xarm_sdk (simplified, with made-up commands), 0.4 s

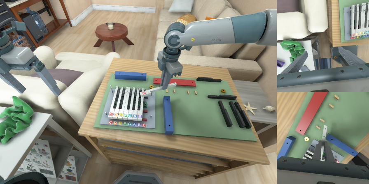R 573 -82 117, 0 0 -100, -91 -42 0, 11. L 395 400 236, 0 0 -100, 0 -100 0, 128. Base. Camera 131 9 587, 64 6 -77, 9 -100 0
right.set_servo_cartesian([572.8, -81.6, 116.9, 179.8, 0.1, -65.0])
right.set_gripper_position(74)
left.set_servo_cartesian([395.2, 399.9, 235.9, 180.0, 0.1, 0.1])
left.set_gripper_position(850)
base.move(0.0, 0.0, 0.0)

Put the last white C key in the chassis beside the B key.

right.set_servo_cartesian([540.5, -1.1, 109.2, 180.1, 0.3, -8.7])
right.set_gripper_position(0)
left.set_servo_cartesian([395.2, 400.1, 235.9, 180.0, 0.1, 0.0])
